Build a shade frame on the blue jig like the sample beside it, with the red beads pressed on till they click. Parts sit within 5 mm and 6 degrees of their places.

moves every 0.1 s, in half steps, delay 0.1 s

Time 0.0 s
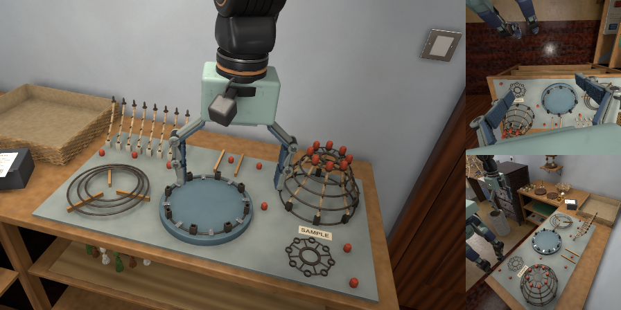C535 R506582349500600500400500499138e536473277

hold
B500501500
B501503499
B503506498
B504509497
B505511497
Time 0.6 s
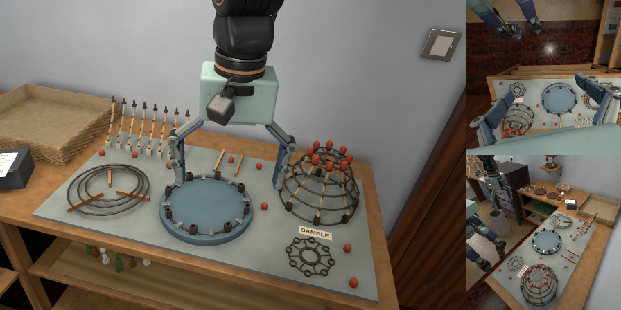C535 R505582350500600500400500500138e534473278

B506514496
B508517495
B509520494
B510522493
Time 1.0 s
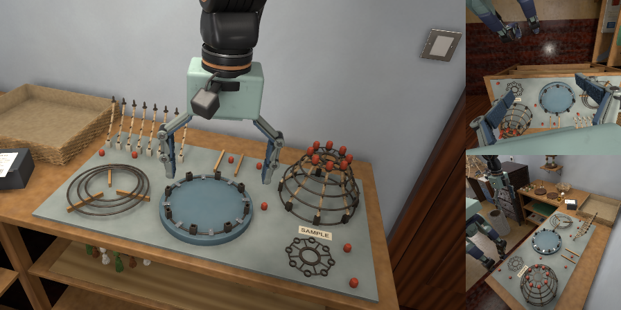C535 R501582353500600500400500501138e529473280

B511525492
B512527492
B513528492
B514530491
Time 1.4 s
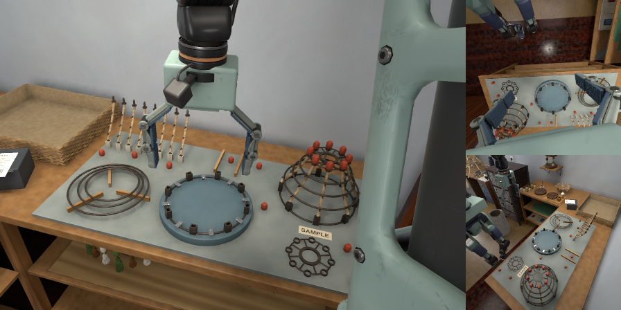C535 R492582358500600500400500503138e519473285

B515532490
B516534489
B516536489
B516537489
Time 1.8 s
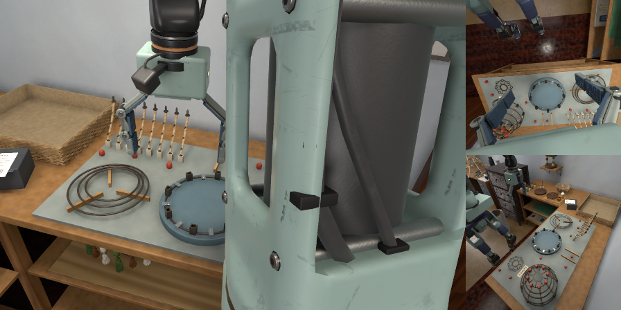C535 R482582366500600500400500506138e507473292

B517537489
B517537488
B518539488
B518539488
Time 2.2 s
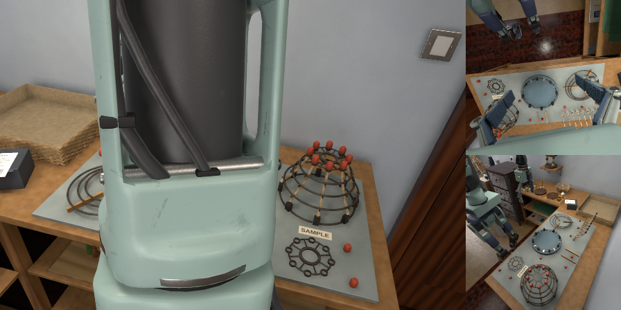C535 R468582377500600500400500510138e488473303

B518539488
B518539488
B517539489
B517538489
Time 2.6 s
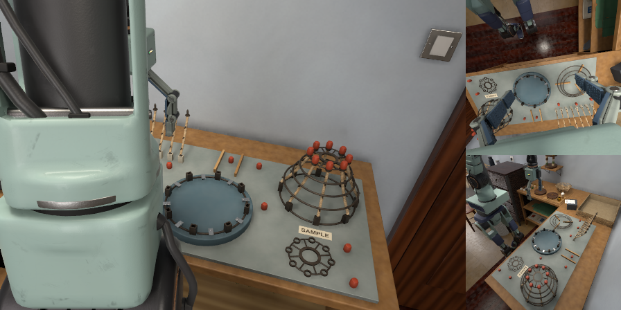C535 R457582386500600500401500513138e477473310

B517538488
B517537488
B516535489
B516534490
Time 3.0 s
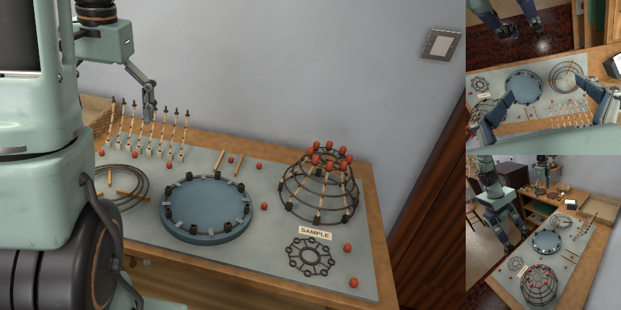C535 R444582398500600500401501517138e459473322

B515533490
B514532491
B513530491
B513527491
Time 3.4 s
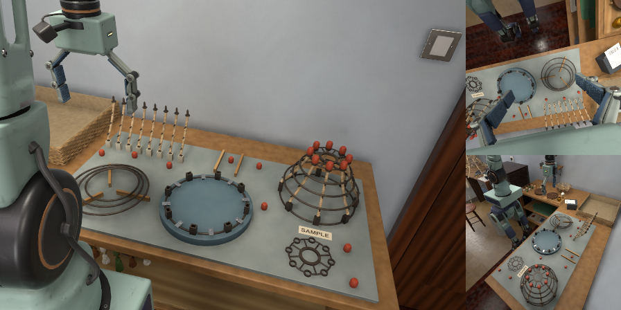C535 R435582407500600500402500520138e447473331

B512524492
B510523493
B509520494
B508518495
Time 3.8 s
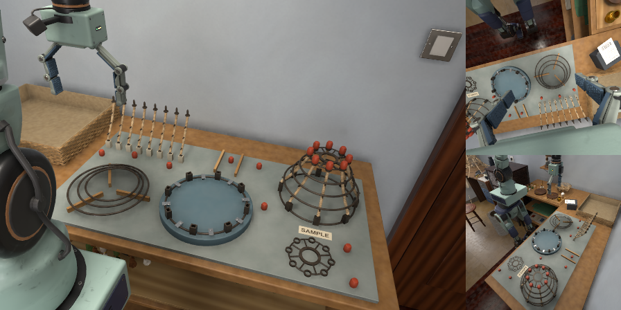C535 R429582413500600500402500522138e441473336

B507515496
B505513496
B504510497
B503507498
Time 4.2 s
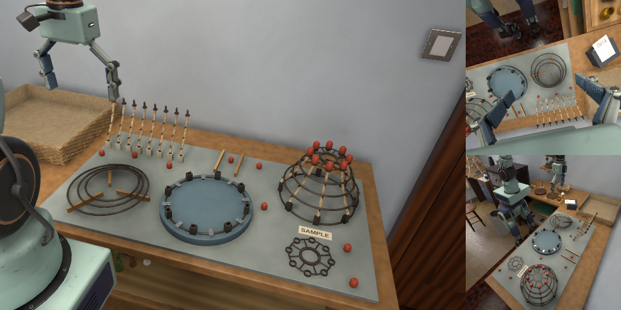C535 R424582418501600500403501523138e434473341

B502504499
hold
hold
R500486500
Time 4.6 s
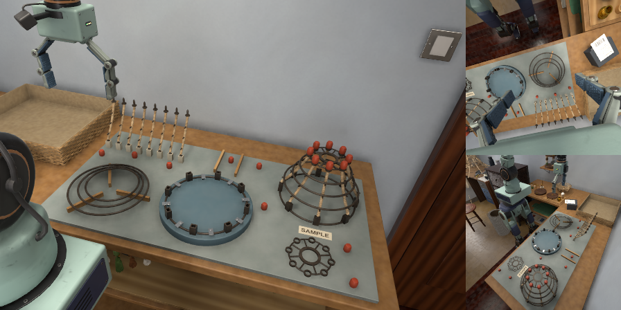C535 R423582419501600500403501524138e433473342

R502476502
R507480509
R518498518502500500460
R535530538506500499460
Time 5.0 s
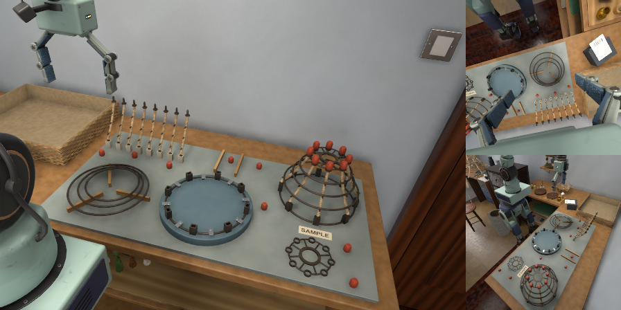C535 R424579420500600500403500524138e434473342

R549556556510500497460
R559572567512500497460
R564578573514500498460
R568580574514500498460
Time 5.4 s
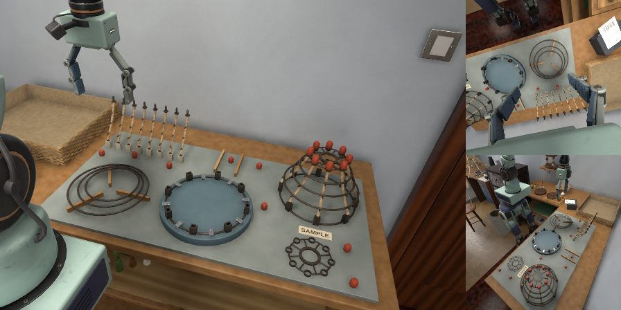C535 R435591433502600507403501524100e437478355

R568578576516500496460
R566580578516500496460
R568578578516500496460
R569578580516500496473
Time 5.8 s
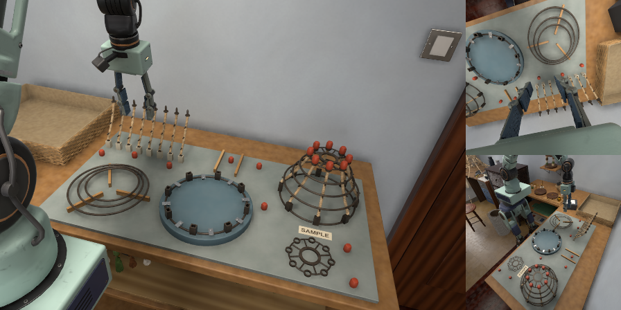C535 R450609449504599516403500523042e443488370

R567578580516500496500
R565580580516500498500
R562580577516500498500
R548578564512500497500
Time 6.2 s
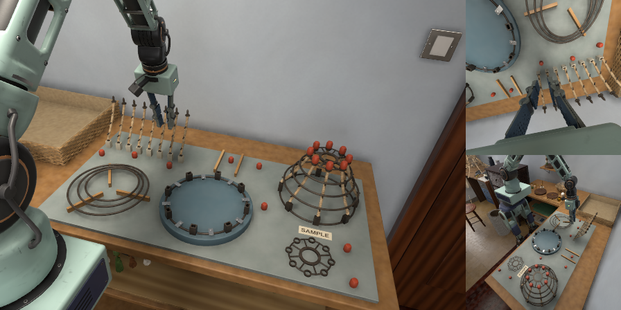C535 R462624464506597524403500523023e449499381

R530572549508500497500
R514556530
R506538515
R501520508
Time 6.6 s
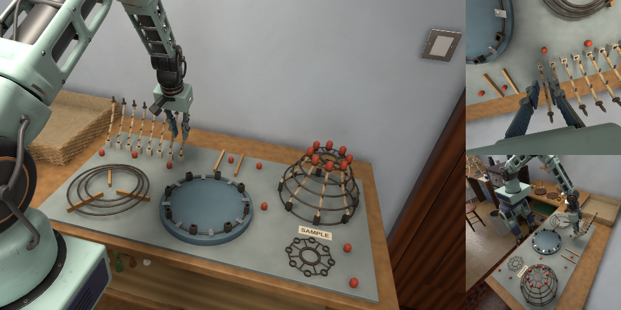C535 R470639475507595529403500523023e454513391

R501512504
R500506502
hold
hold
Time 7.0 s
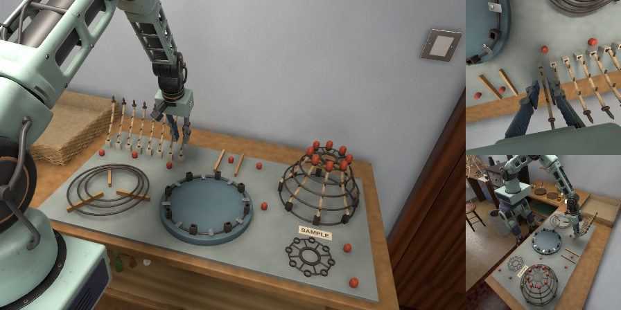C535 R470642476507595530403500523023e454516392

hold
R500506502
R503514506
R503524508
R503532510
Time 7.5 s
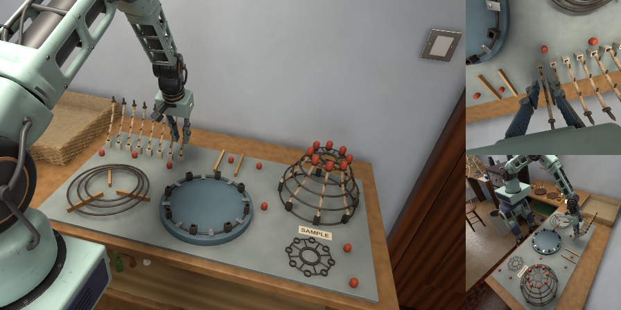C535 R470644477507595530403500523023e454517393

R503532512
R501528510
R501520506
R501512504
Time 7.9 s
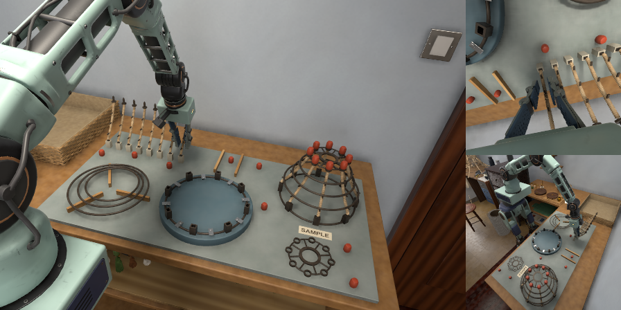C535 R471650479507595530403500523023e455523396

hold
hold
hold
R500500500500502500477
hold
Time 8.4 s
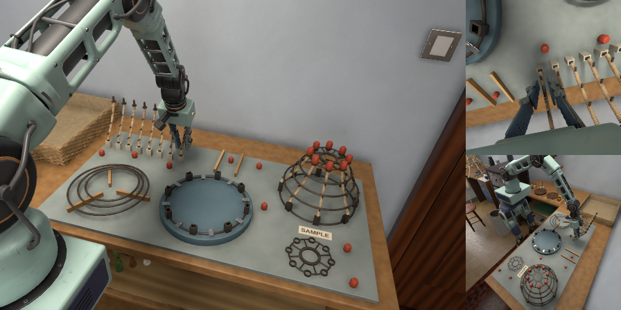C535 R471652480507595530403500523023e455525396

hold
hold
hold
hold
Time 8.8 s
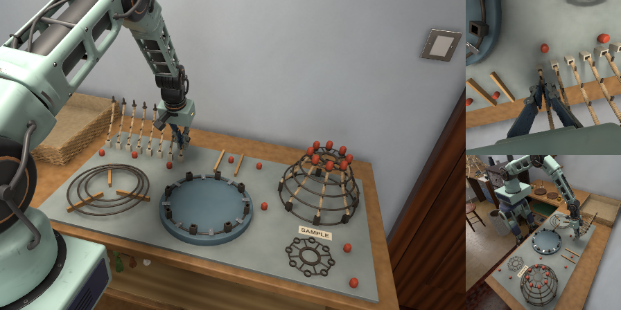C535 R471652480508595530403500524007e455525396

R500494500
R500482500
R500466500
R502452500500498500500
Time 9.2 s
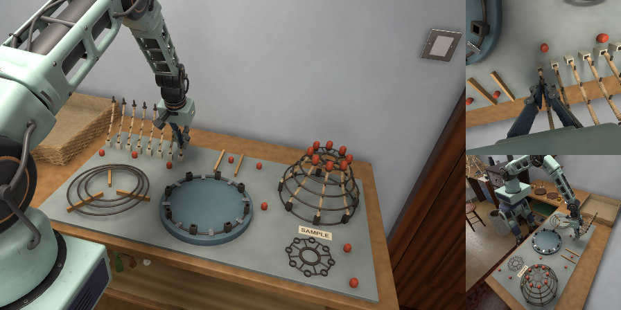C535 R471650480508595530403500524007e455523396

R507446491500492500500
R517452478500484500500
R533462459500472500500
R545470442500458500500
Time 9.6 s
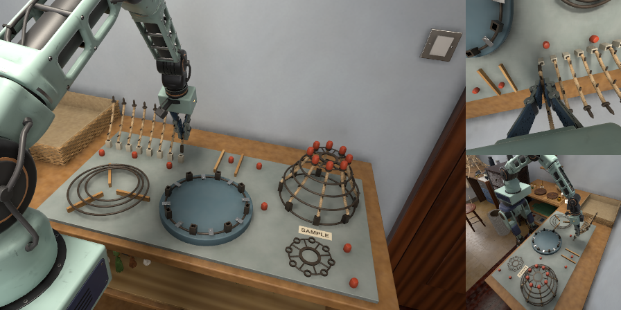C535 R473640478506595531402501518007e457515391

R552478431502450502500
R553482427502448502500
R553486427500450502500
R553488427500450500500
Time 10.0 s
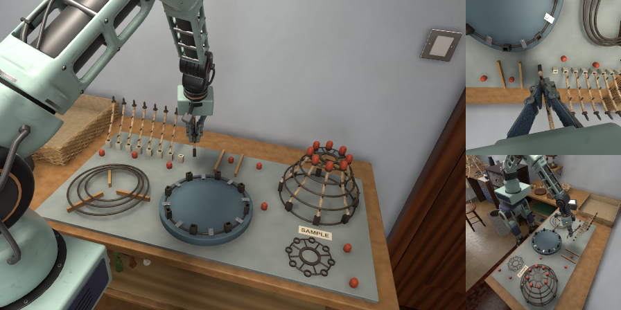C535 R485634461494595532402501478007e482509373

R553490427500448502500
R553490427500448502500
R555490426500450500500
R553490425500448500500
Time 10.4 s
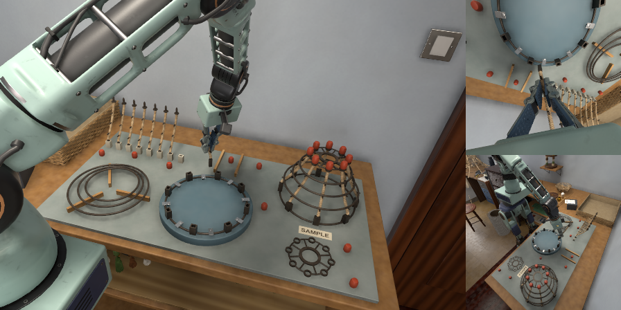C535 R495632447483595528415500447007e495511360

R553492425500448502500
R555492424500448502500
R553492429500450500500
R553494427500448500500
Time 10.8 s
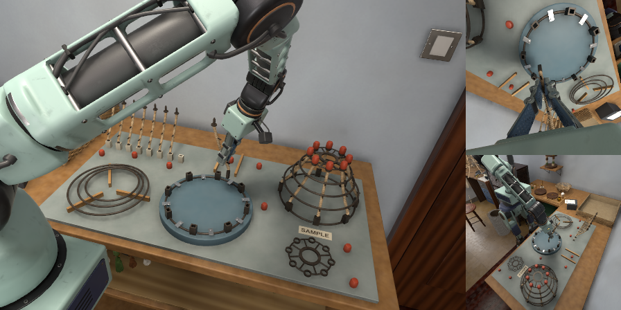C535 R507630430473594520441500419007e506516346

R546498436500454500500
R538504447500464500500
R524512465500476500500
R512522482498488500500
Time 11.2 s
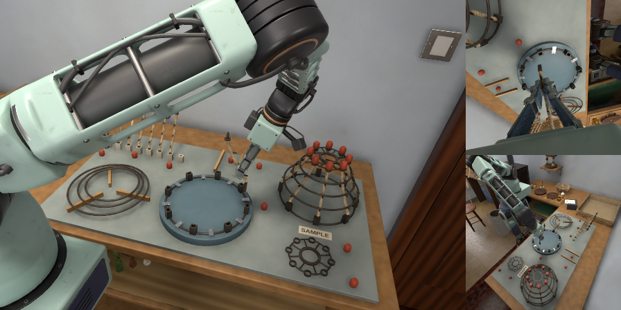C535 R517629416468594510471500404007e512520338

R503522496
R500516502
R500508502
hold
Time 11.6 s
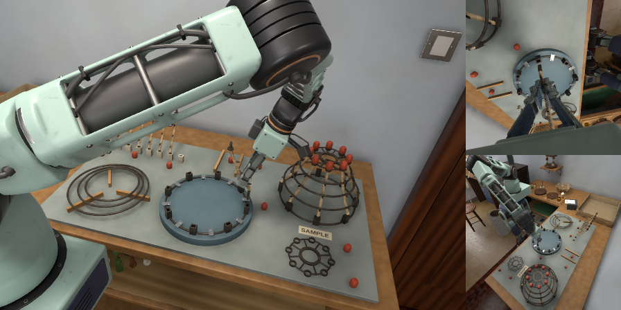C535 R518634414467594507477499403007e513523339

hold
hold
R500502500
R500508500
R500510500500500498500
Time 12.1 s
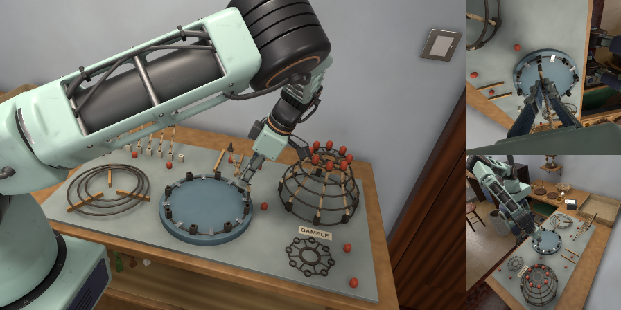C535 R518635414467594507477499403007e513524339

R502510500
R500510500
R500512500
R500512500
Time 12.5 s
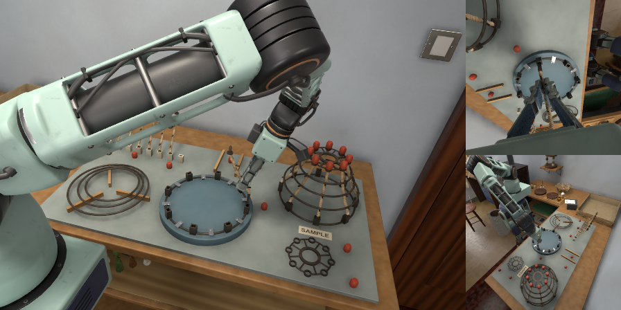C535 R519637414468594507477499403007e513524340

R500512502
R500512502
R500510500
R500510500
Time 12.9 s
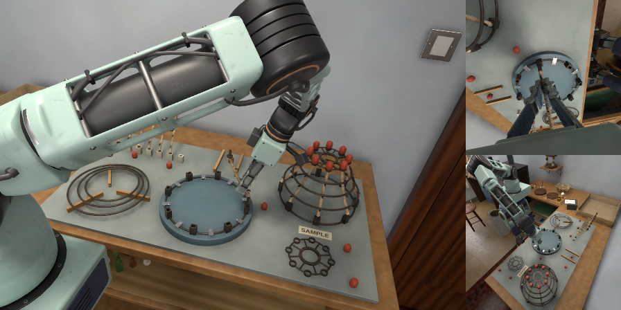C535 R519640414468594507476499403007e514526340

R500510500
R502512500
R500512500
R500512500
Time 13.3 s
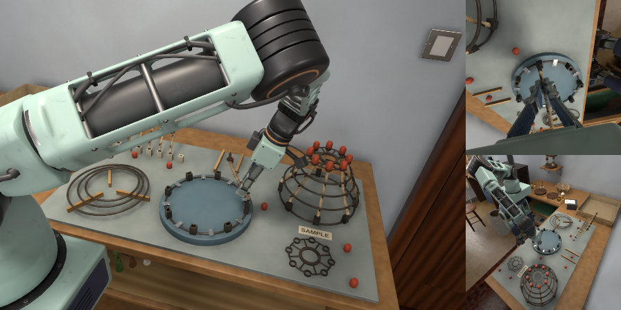C535 R519642414468594507477499403007e514528341

R500510500e504510498
R500510500e506512497
R500510500
R500512500
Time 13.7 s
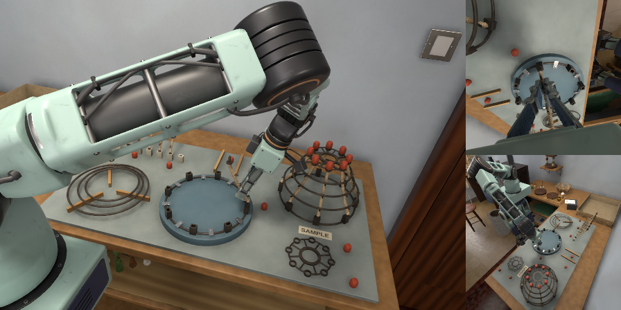C535 R519644414468594507477499403007e515530341

R500512500
R500508500
R500504500
hold
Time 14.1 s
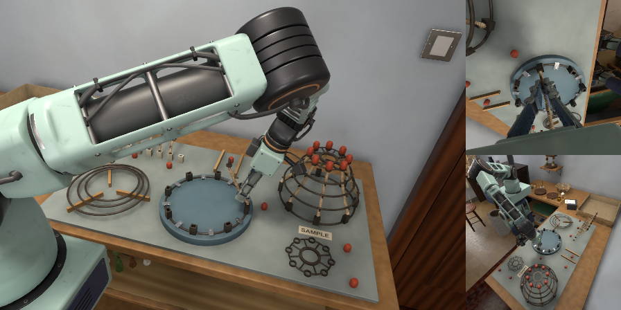C535 R519646414468594507476499403007e516531341

hold
R500502500500500500516
hold
hold
R500500500
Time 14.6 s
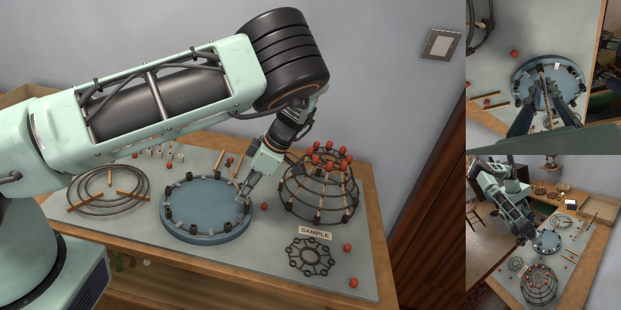C535 R519647414468594507476499403019e516531341

hold
hold
R502494500
R506484499
R512466498
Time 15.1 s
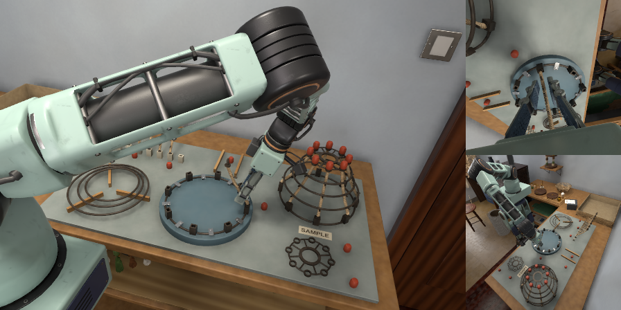C535 R519645414468594507476499403023e515530341

R518446496
R518430500500504500500
R514420512500512500500
R500424528500522500500
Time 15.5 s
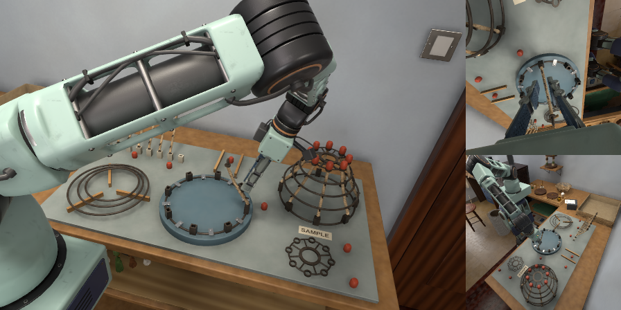C535 R523631415468595509472500404023e513523338

R479438545500534500500
R461456557500544500500
R448476567500548500500
R440492570500548500500
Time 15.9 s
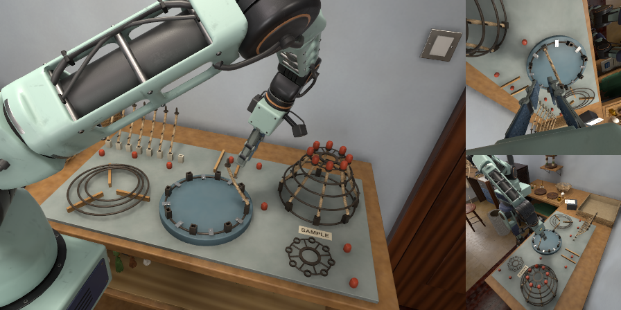C535 R517621425472595516448500414023e508515340

R436502569500548500500
R434508567500548500500
R432512567500548500500
R432516567500546500500
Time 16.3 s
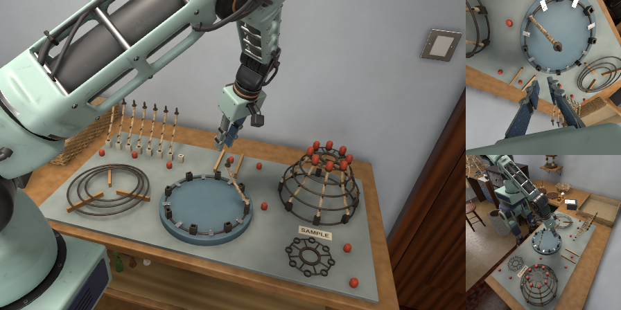C535 R503622440480595525421500438023e500508350

R430520567500546500500
R429522563500546500500
R428524566500546498500
R427526564500544498500
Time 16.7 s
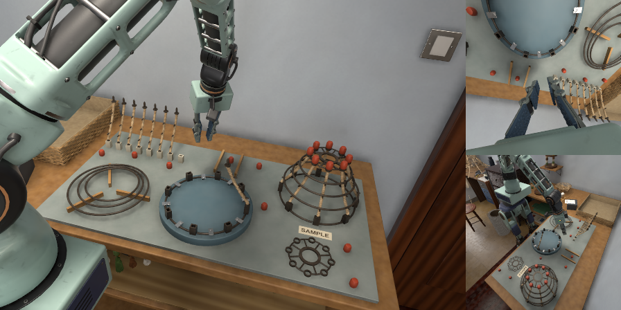C535 R486627456492595530404500473023e482504369

R427530564500544500500
R431532561500544500500
R429538561500542500500
R433544561500538500500
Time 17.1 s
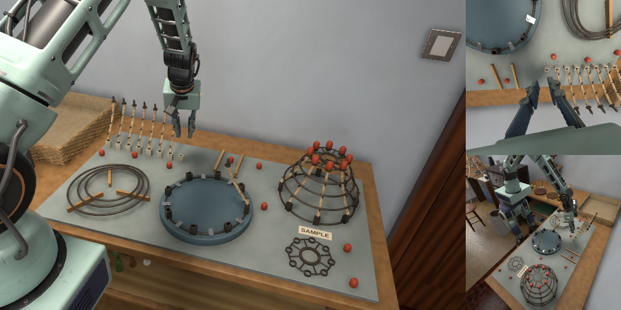C535 R470634470502595531400500505023e461508385

R445550555500532500500
R463554545500524498500
R484554530
R498550518502504500500
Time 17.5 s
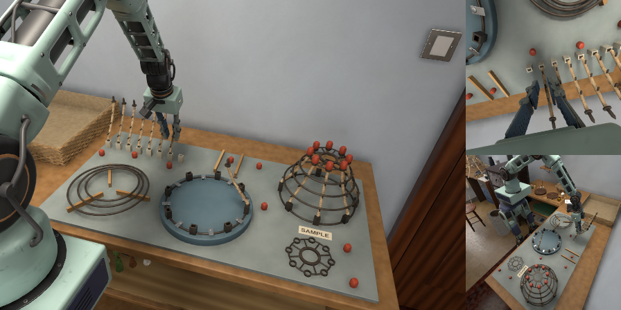C535 R461644480508595530403501523023e449516394

R505540511
R501526508
R501516506
R500508502
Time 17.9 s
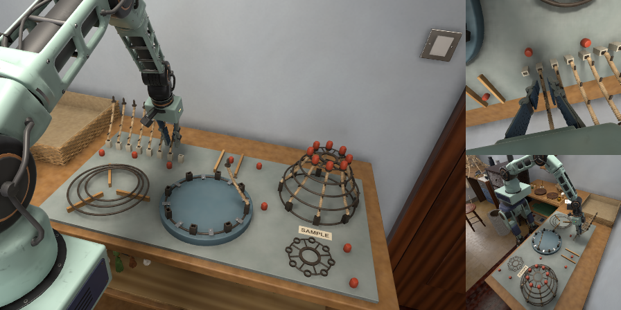C535 R462651482508595530403501524023e448524398

hold
R500500500
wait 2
R500500500500500500477
hold
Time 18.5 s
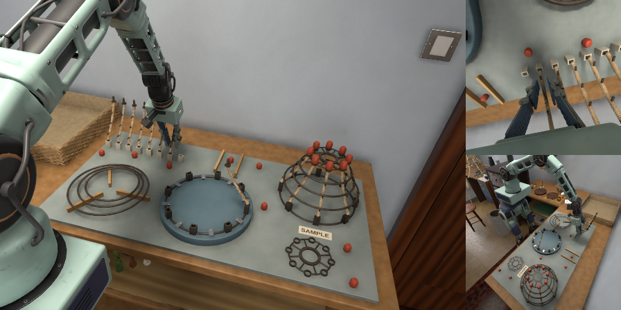C535 R462652483508595531403501524020e448525398

hold
hold
hold
hold
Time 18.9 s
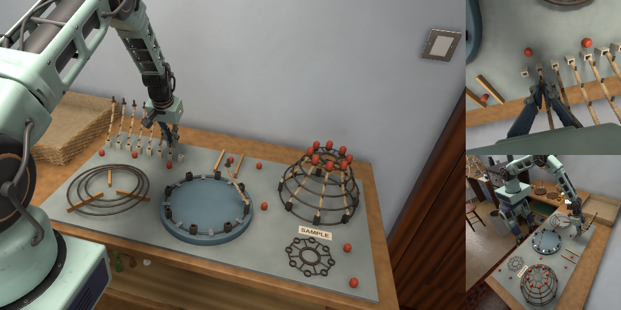C535 R462652483508595531403501524007e448525398

R500494500
R500480500e509488493
R500464500e511478489
R502452500500498500500e506468485
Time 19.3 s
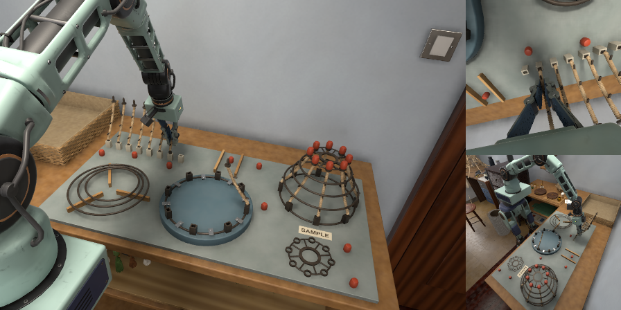C535 R462649483508595530403501524007e449524397

R507446495500490500500e516464480
R518450486500476500500
R533460472500460500500
R545472460500446502500
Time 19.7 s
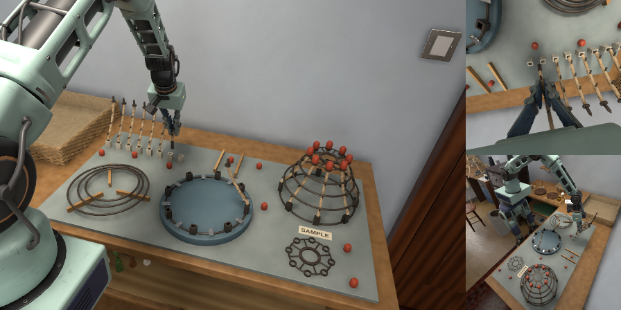C535 R466638479504595532400502507007e457515391

R551478455500436502500
R552484453500434502500
R554488451500432500500
R552492451500432500500
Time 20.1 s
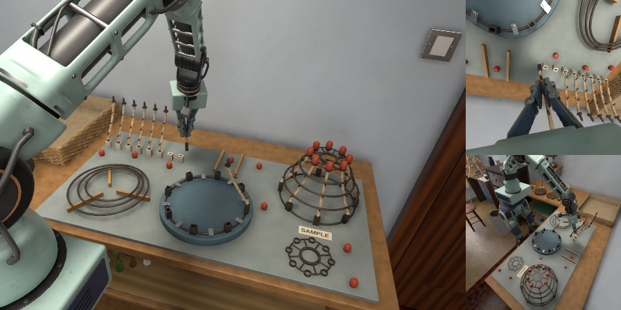C535 R477634469488595529409501459007e481515378

R552492451500432502500
R552492451500434502500
R552494453500434500500
R552494453500434500500
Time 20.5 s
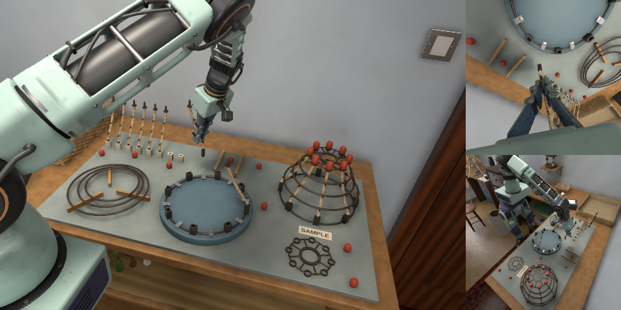C535 R487632459476595521435500424007e494521370

R552494451500432500500
R552492449500432500500
R552492451498434500500
R552494451498434500500
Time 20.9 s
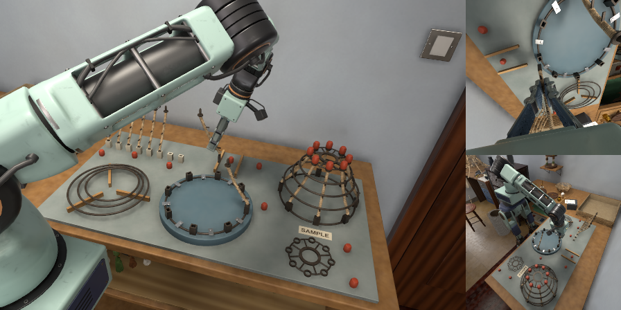C535 R499631448468595506481500402007e503529365

R551496453500432500500
R552496451500432500500
R549498454498438500500
R542502462498448500500
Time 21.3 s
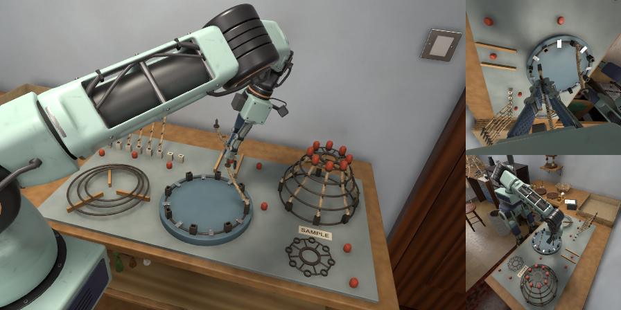C535 R510629438468594489531500405007e505536366

R529510474500464500500
R514518486500480498500
R505522495500492498500
R500518500
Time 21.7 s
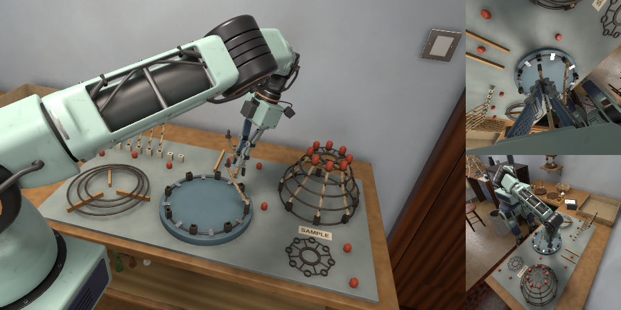C535 R515632433472594482552499414007e505539367

R500510500
hold
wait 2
R500502500
R500506500
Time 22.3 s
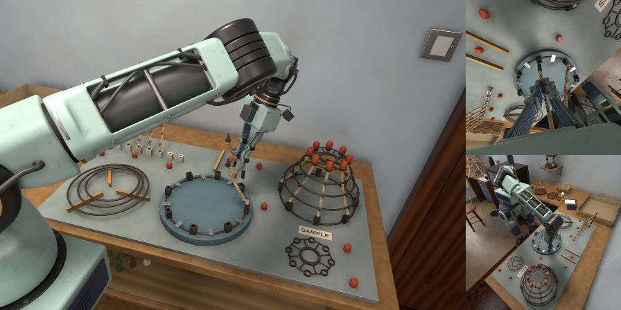C535 R516634433472594482552499415007e505540368

R500510500498500502500
R500512500
R500512500
R500510500
